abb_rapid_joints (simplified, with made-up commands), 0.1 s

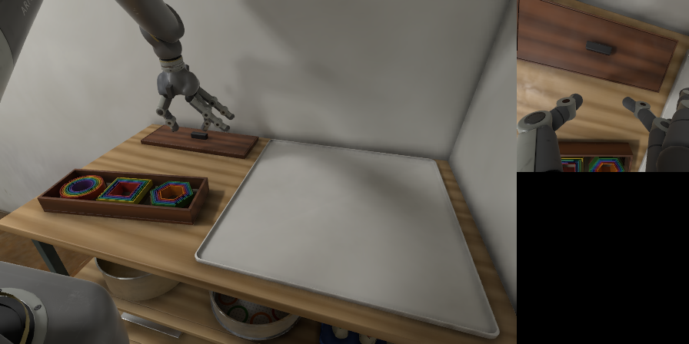R joints -13 48 -1 72 -19 60 81, 764 133 111, 16 -3 -99, 11 -99 4, 70, tips 0 -48 176, 30 125 157, 0 46 178, -30 121 160. Torso joints 749. Base. Camera 15 -272 458, 82 21 -53, 24 -97 -2
MoveAbsJ [-12.8,47.9,-1.4,71.8,-19.1,60.3,80.8], v10, fine, tool0;
g_MoveTo 70.4;
Set_thumb [0.0,-48.0,175.7];
Set_index [30.3,124.6,157.0];
Set_middle [0.0,45.7,177.9];
Set_ring [-30.3,121.3,160.0];
Set_torso [749.0];
Set_base [0.0,0.0,0.0];

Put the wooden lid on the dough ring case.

MoveAbsJ [-14.6,54.8,-4.0,60.3,-19.0,62.7,86.2], v500, fine, tool0;
g_MoveTo 70.5;
Set_thumb [0.0,-48.1,175.6];
Set_index [30.3,124.5,156.9];
Set_middle [0.0,45.9,177.8];
Set_ring [-30.3,125.1,156.2];
Set_base [-0.1,0.0,0.0];
